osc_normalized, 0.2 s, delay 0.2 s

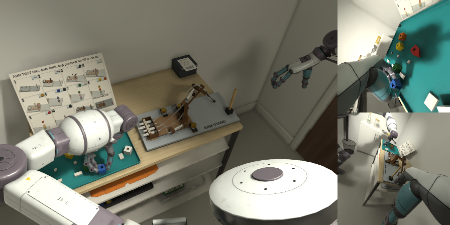R 805 -449 222, 0 1 -100, 9 100 1, 119, tips 21 -14 152, 30 130 154, 6 130 155. L 534 435 46, -45 -2 -89, 4 -100 0, 25, tips 22 -35 153, 33 -82 154, 9 -80 154. Base. Camera -36 240 1015, 66 -9 -75, -10 -99 4

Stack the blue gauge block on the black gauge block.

[0.000, 0.000, 0.000, 0.000, 0.000, 0.000, -1.00, 0.000, 0.000, 0.000, 0.000, 0.000, 0.000, 0.000, 0.000, 0.000, 0.004, 0.004, 0.100, 0.000, 0.000, 0.000, 0.83, 0.000, 0.000, 0.000, 0.000, 0.000, 0.000, 0.000, 0.000, 0.000, 0.000, 0.000, 0.000]
